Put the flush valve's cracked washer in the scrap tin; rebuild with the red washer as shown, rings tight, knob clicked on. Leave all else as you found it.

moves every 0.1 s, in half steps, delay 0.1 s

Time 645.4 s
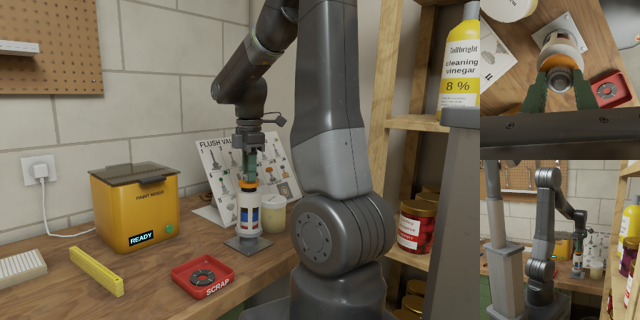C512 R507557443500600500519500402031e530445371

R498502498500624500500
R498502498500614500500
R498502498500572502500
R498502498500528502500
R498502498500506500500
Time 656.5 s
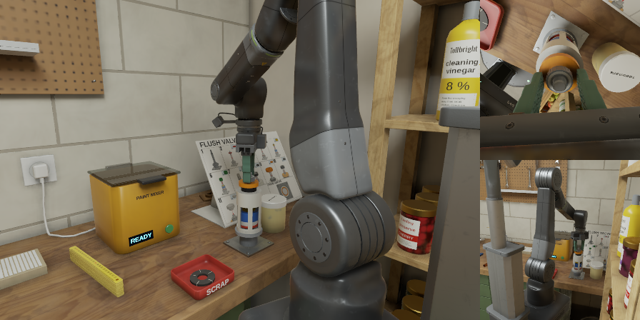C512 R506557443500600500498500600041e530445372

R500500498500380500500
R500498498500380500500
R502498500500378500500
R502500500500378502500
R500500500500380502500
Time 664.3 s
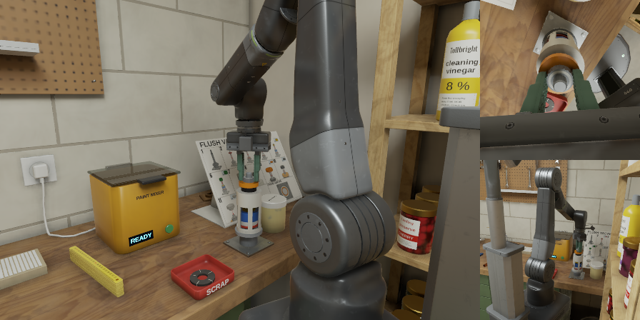C512 R506558443500600500590500457030e530445372

R500500500500602500500
R500500500500586500500
R500500500500562500500
R500500500500542500500
R500500500500532500500
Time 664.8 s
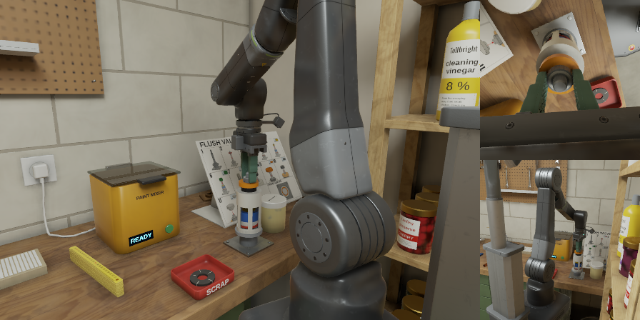C512 R506558443500600500536500407030e530445372

R500500500502528500500
R500500500502528500500
R500500500500528500500
R500500500500528500500
R500500500500524500500
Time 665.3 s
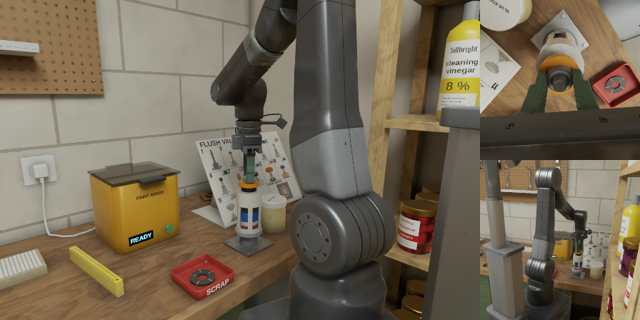C512 R506558443500600500513500401030e530445372

R500500500500518500500
R500498500500514502500
R500498500500512502500
R500498500500512500500
R500498500500512500500
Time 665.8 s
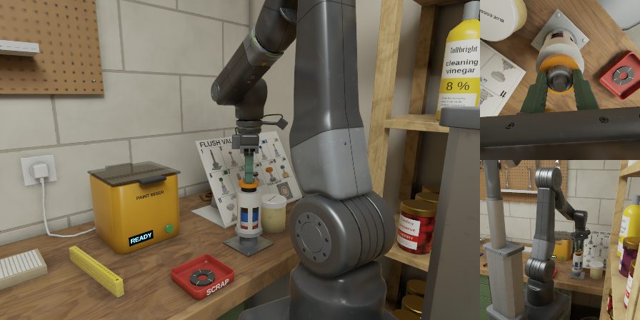C512 R506558443500600500499500400030e530445372

R500500500500512500500
R500500500500512500500
R500500500500512500500
R500500500502514500500
R500500500502514500500
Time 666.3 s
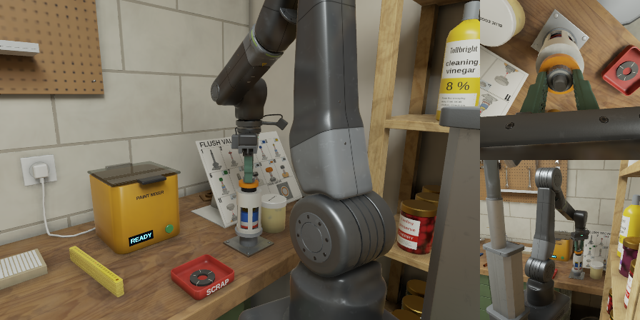C512 R506558443500600500490500401030e530445372

R500500500500498500500
hold
hold
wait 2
R502500500500498500514
hold
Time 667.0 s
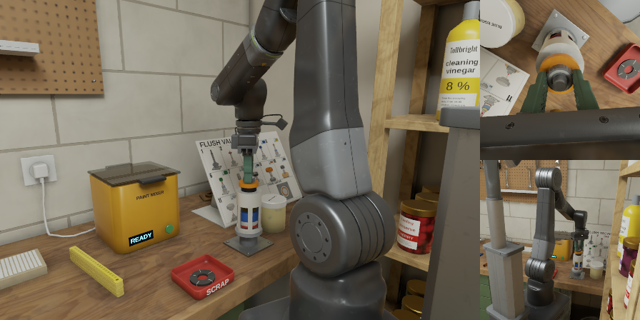C512 R506558443500600500489500401030e530445372

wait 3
R500498498
hold
hold
R500496500500500500515
R502474500
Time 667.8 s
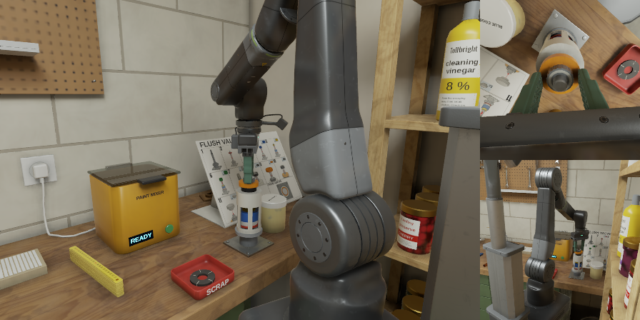C512 R506558443500600500490500401044e530445372

R506454503500498500500
R525454519500492500500
R546472538500486500500
R569504559500478500500
R585532573500474500500
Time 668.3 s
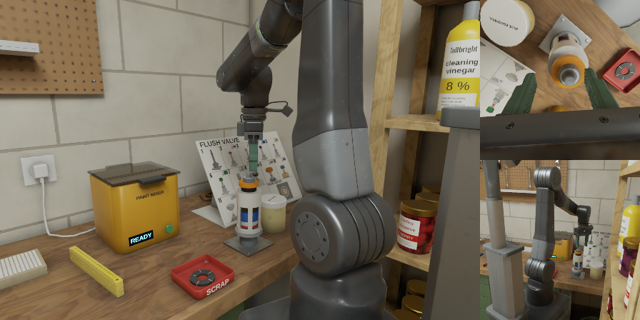C512 R513549449500600500497500400059e532445373

R589550579500472500500
R587558577500472498500
R587564573502472498500
R584566571502472500500
R584568571502472500500
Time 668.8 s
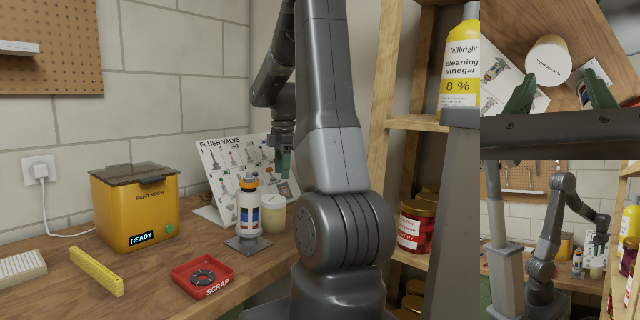C512 R536564469500600499523499403059e533452397

R582570572502474498500
R582572570502474498500
R580574568500474500500
R580574568502474500500
R575570564502476500500
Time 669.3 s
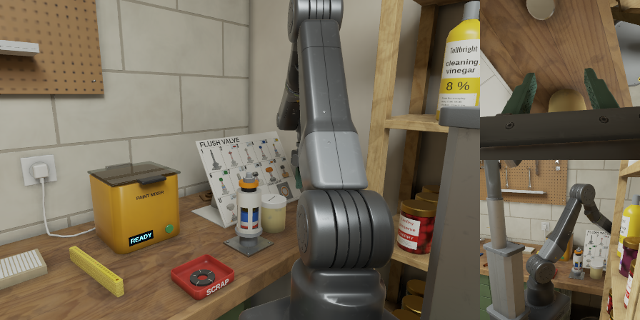C512 R556581486499600499544499410059e540463418

R559556550502480498500
R541540535502486498500
R521520517
hold
hold
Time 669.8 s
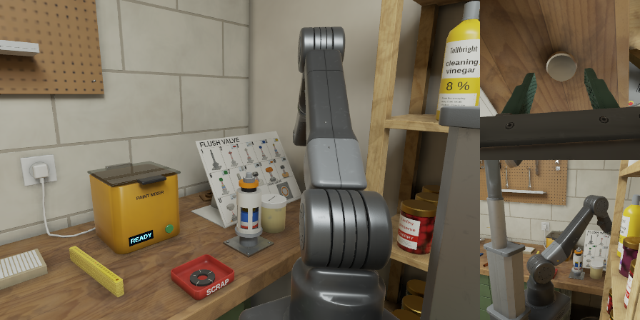C512 R570595499500600499557500418059e547476432

hold
hold
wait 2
R497498496
hold
hold
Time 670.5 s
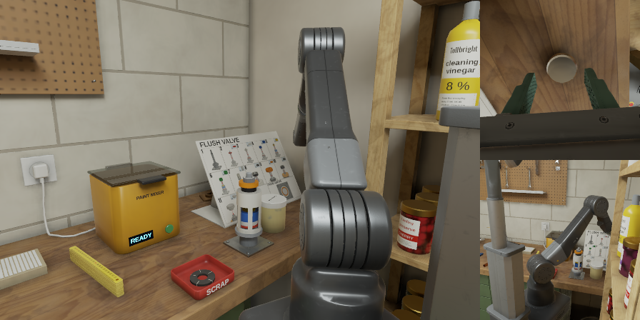C512 R570594499500600500557500418059e547475432

hold
R499520496
R501542494
R501548494
R499536496
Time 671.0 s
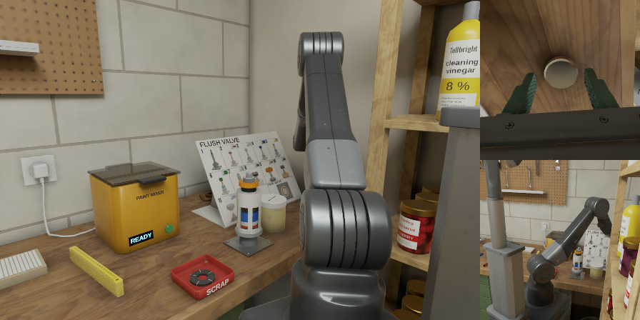C512 R570600498500600500557500418059e547477434

R499518496
hold
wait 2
R498498498500500500476
hold
hold
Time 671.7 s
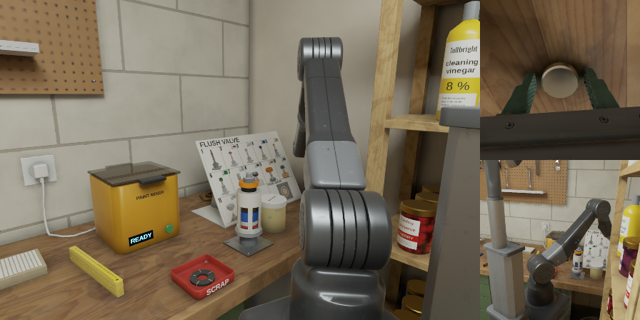C512 R570604498500600500557500418059e548480436

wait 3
R499498496500500500492
hold
R500498498
hold
hold
R497480496
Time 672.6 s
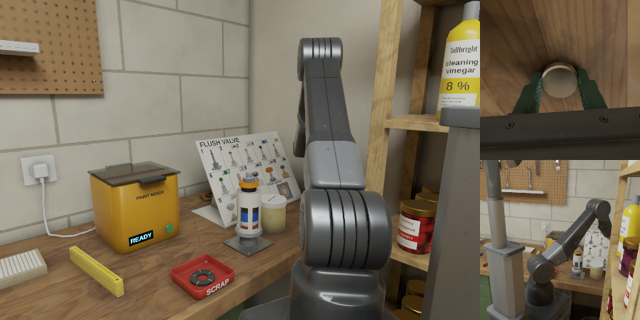C512 R570604498500600499557500418042e548480436

R495460493
R479430479502490500500
R459408463500478500500
R438400446500468500500
R427408435500462500500
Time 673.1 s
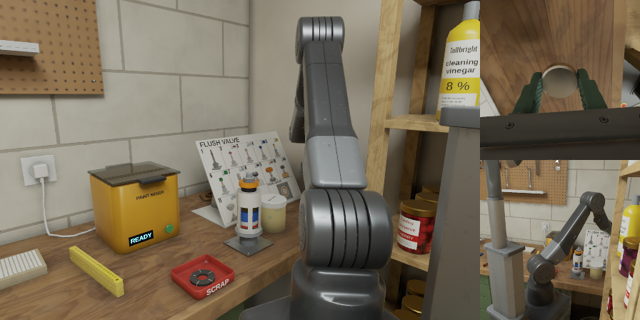C512 R564588493500600500565500424042e545471427

R420416428500458500500
R415422425498456500500
R411426421498454500500
R409430422498454502500
R408434420498452502500
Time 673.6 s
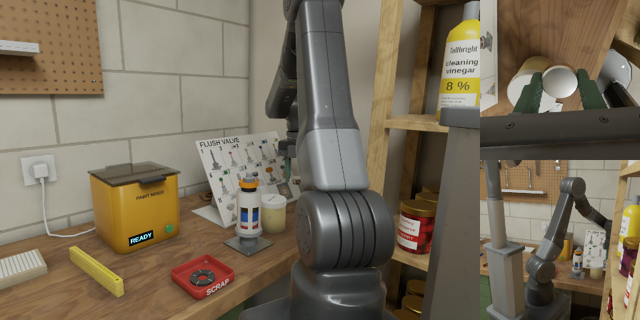C512 R542567474501600501590500455042e535454402

R408438418498452500500
R406440416500450500500
R406444418500450500500
R408450420498452502500
R415460427498456502500
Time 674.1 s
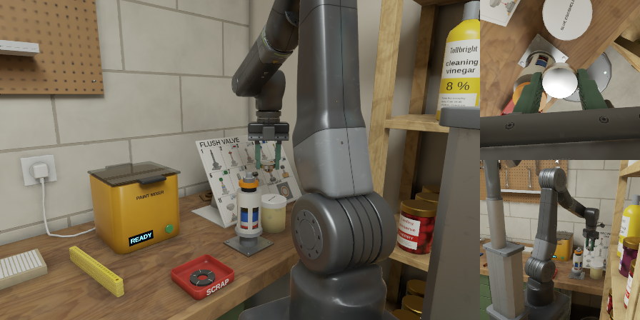C512 R515550450500600501600500503042e532445372

R440482448498468500500
R466500470498482500500
R485506490
hold
hold
